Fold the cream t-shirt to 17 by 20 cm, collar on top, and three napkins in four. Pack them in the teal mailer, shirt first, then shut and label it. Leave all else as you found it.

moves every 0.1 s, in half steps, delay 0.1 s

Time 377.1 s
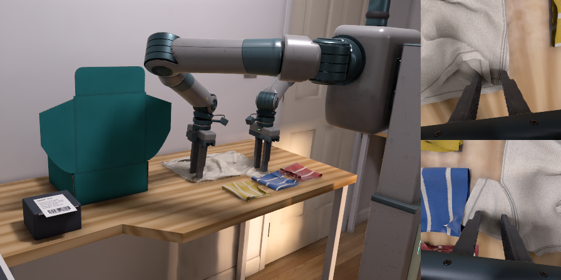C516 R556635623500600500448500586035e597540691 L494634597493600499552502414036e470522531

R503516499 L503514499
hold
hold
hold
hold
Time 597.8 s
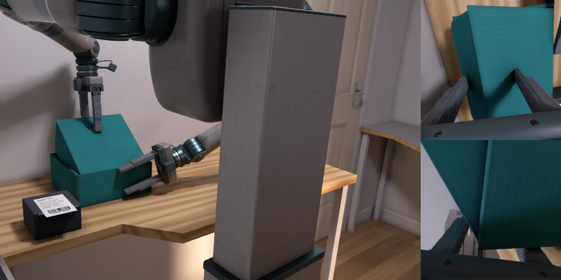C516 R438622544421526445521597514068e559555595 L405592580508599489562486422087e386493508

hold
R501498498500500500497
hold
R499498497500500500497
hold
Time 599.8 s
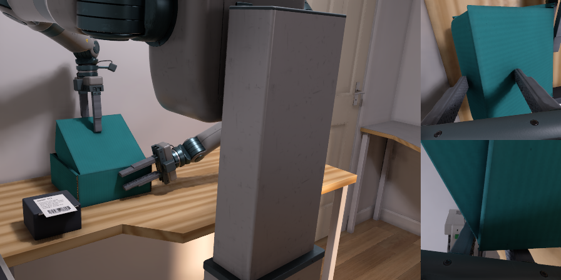C516 R438622544421526445521597514038e559555595 L405592580508599489562486422087e386493508

L502498496502500501507
R499500497500500500497 L503502493
L508506488500500500500
R499498497502502501497 L509512484
L509518484498500499506
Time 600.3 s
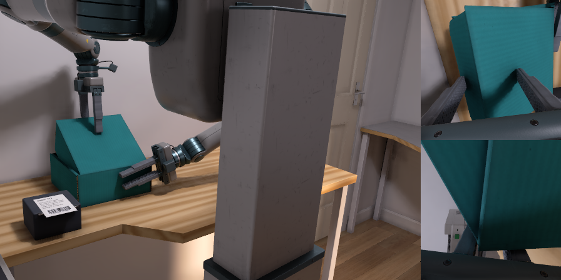C516 R437622544421525445521597514029e559555595 L406592579508599490562487422094e386492508

R501498498500500500497 L508524486
R501498498500500500500 L508526488
L507526490499500497500
L504524491497500497506
L504522491
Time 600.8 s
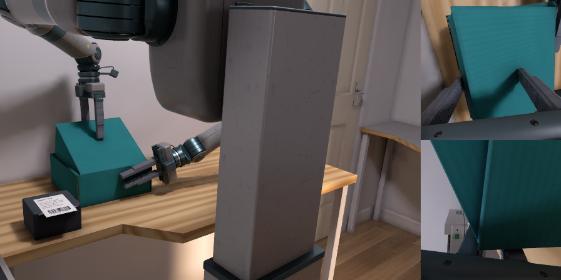C516 R438622544421525445521597515026e559555595 L407597577508599489562487422107e386495508

L503520493
hold
L502508495
hold
hold
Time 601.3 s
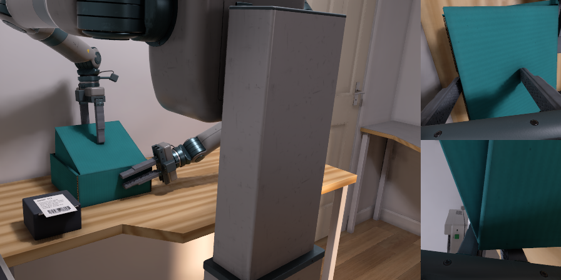C516 R438622544421525445521597515026e559555595 L407600577509599489562486423107e386497508

hold
L502508495497500497503
L502514495495500496508
L502518495
L502518495495500496504
L502518495
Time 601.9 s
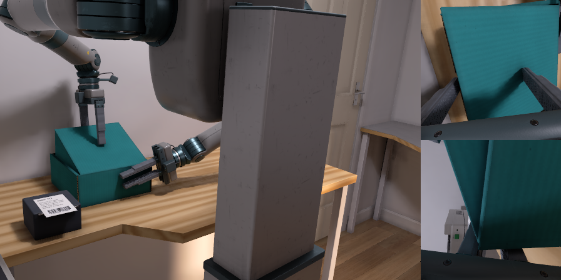C516 R438622544421525445521597515026e559555595 L407602577510599487561484423116e387500509

L502518495497500497504
L502516495496500498500
L502512495496500498500
hold
hold
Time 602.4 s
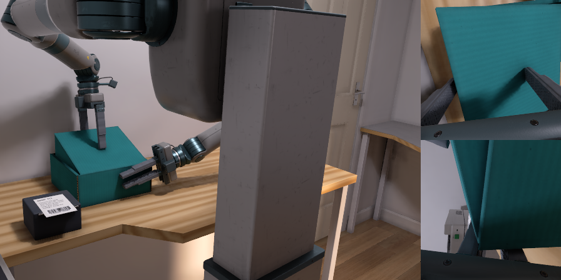C516 R438622544421525445521597515026e559555595 L407605577511598485561481423124e388503509

L500500496
L500500496
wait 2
L498500499505500504504
L495500502511500509500e495484498
L495502502517500512500
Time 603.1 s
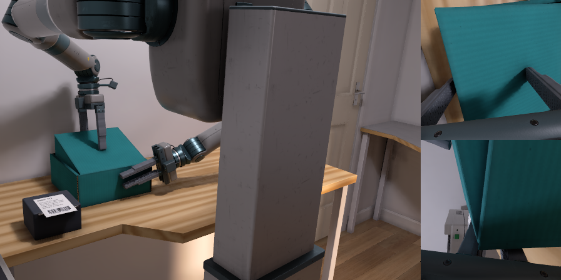C516 R438622544421525445521597515026e559555595 L407606577511598486561482423128e388503510

L495502502518500514500
R499498497 L495506502519500515500
L497508503518500514500
L497510501517500512500
L498512499514500508500
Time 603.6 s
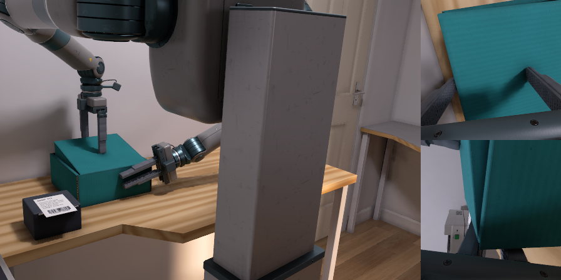C516 R438621544420525445521597515026e560555595 L407607578501600498562498422128e386498508

L499512497510500507500
L499512497508500506500
L499510497
hold
hold
